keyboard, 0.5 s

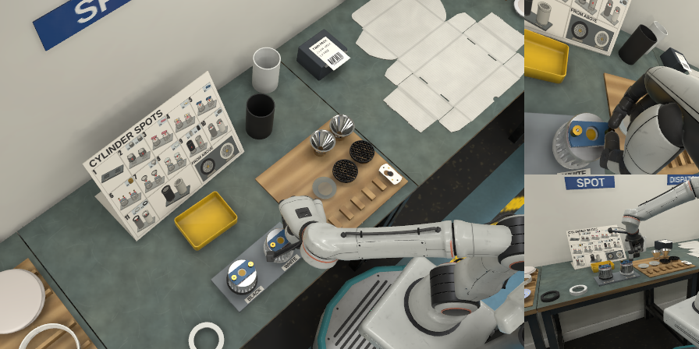R 135 1479 566, 0 100 0, -21 0 98, 0, tips 22 52 154, 26 80 156, 9 63 90, -14 58 81, -31 59 73. Base. Camera 1566, 4 89 45, 100 -4 0

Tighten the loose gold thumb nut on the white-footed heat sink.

> e8 thumb 1 0 0 middle 0 1 0 ring -1 1 -1
